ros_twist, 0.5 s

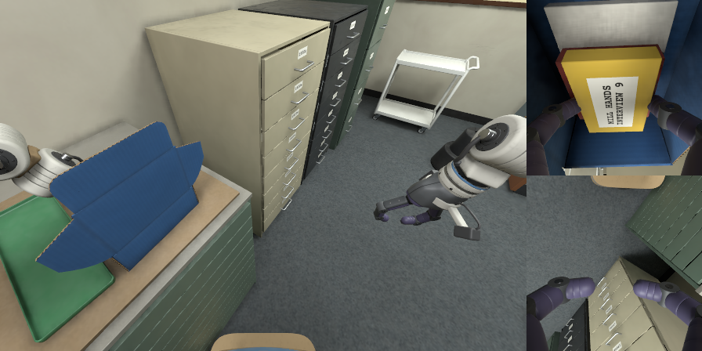R 344 -283 153, 12 21 -97, 0 98 21, 34, tips 0 -26 130, 0 25 131. L 439 332 73, 34 -21 -92, 52 85 0, 63, tips 0 40 143, 0 -39 145. Base. Head 0 46. Camera 97 0 552, 69 0 -72, 0 -100 0

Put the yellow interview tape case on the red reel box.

right_twist: {linear: {x: -0.001, y: 0.000, z: 0.000}, angular: {x: 0.00, y: 0.00, z: 0.00}}
right_gripper: {position: 0.035}
right_thumb: {thumb_x: 0.000, thumb_y: 0.000, thumb_z: 0.000}
right_index: {index_x: 0.000, index_y: 0.000, index_z: 0.000}
left_twist: {linear: {x: -0.001, y: 0.000, z: -0.003}, angular: {x: 0.00, y: 0.00, z: 0.00}}
left_gripper: {position: 0.069}
left_thumb: {thumb_x: 0.000, thumb_y: 0.039, thumb_z: 0.012}
left_index: {index_x: 0.000, index_y: -0.055, index_z: 0.018}
cmd_vel: {linear: {x: 0.000, y: 0.000}, angular: {z: 0.000}}
head: {pan: 0.00, tilt: 0.00}
